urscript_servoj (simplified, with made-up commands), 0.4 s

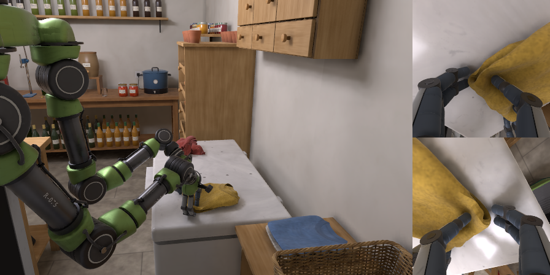R joints -47 19 87 11 -57 166, 476 239 871, 10 16 -98, -50 -84 -19, 35, tips 0 -26 146, 12 25 146, -12 28 146. L joints 37 -1 113 48 -91 117, 461 375 871, 16 -11 -98, 79 -58 19, 35, tips 0 25 146, 12 -27 146, -12 -26 146. Torso joints 618. Base. Camera 376 -730 1484, 14 94 -32, 99 -14 1
right: servoj([-0.8212, 0.3312, 1.5237, 0.1949, -0.9871, 2.8958])
right: rq_move(184)
right: set_thumb([0.000, -0.026, 0.146])
right: set_index([0.012, 0.025, 0.146])
right: set_middle([-0.012, 0.028, 0.146])
left: servoj([0.6493, -0.0168, 1.9697, 0.8404, -1.5928, 2.0462])
left: rq_move(184)
left: set_thumb([0.000, 0.025, 0.146])
left: set_index([0.012, -0.027, 0.146])
left: set_middle([-0.012, -0.026, 0.146])
set_torso([0.618])
set_base([0.000, 0.000, 0.0000])

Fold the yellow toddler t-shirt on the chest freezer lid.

right: servoj([-0.8153, 0.2944, 1.5335, 0.2352, -0.8756, 2.8644])
right: rq_move(210)
right: set_thumb([0.000, -0.018, 0.146])
right: set_index([0.012, 0.019, 0.146])
right: set_middle([-0.012, 0.022, 0.147])
left: servoj([0.6832, -0.0340, 1.9426, 0.9422, -1.5485, 1.9938])
left: rq_move(210)
left: set_thumb([0.000, 0.018, 0.146])
left: set_index([0.012, -0.020, 0.147])
left: set_middle([-0.012, -0.021, 0.147])
